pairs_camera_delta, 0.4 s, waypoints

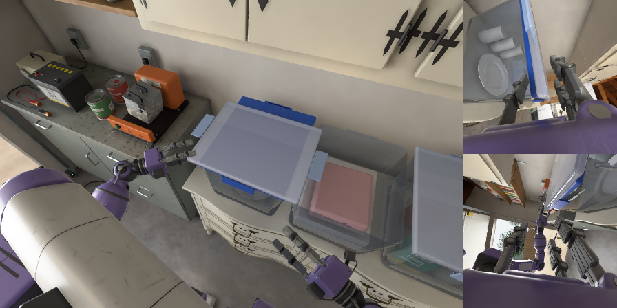R 156 231 633, -67 -59 46, 3 59 81, 52. L -158 -2 876, 95 -27 15, -4 -58 -82, 52. Camera 981, -4 -59 -81

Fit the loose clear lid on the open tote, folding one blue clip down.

R: position x=+0 y=+0 z=-1 rotation rx=-0.2 ry=+0.3 rz=-0.1 | L: position x=+10 y=-2 z=+1 rotation rx=+0.1 ry=-0.3 rz=+0.2
